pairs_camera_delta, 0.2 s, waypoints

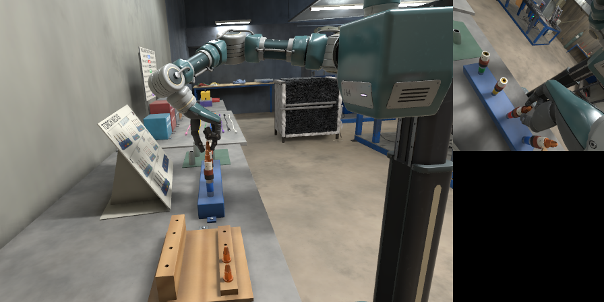R -57 -12 813, 5 96 27, 89 -17 42, 7, tips 15 31 124, 15 63 125, 7 43 71, -10 41 62, -21 39 57. Base. Camera 1180, -5 -96 -29

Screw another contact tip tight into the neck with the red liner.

position x=+1 y=-1 z=+1 rotation rx=-2.4 ry=-49.4 rz=-14.6 grip=-1 thumb thumb_x=+0 thumb_y=+0 thumb_z=+0 index index_x=+0 index_y=+0 index_z=+0 middle middle_x=+0 middle_y=+0 middle_z=+2 ring ring_x=+0 ring_y=+0 ring_z=+3 little little_x=+0 little_y=+0 little_z=+2 | base forward=+1 left=+0 turn_left=+0.0
